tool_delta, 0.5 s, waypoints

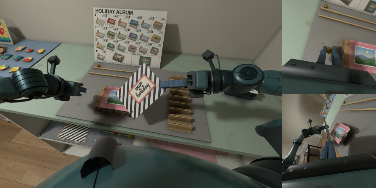R 75 283 289, -92 32 23, 39 72 58, 1. L -256 381 360, 12 77 62, 98 0 -19, 18. Base. Head -14 49. Camera 468, 0 75 66, 100 0 0

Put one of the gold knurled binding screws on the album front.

R466511587501546551499 L499500500500500500482 B500500500 E501499
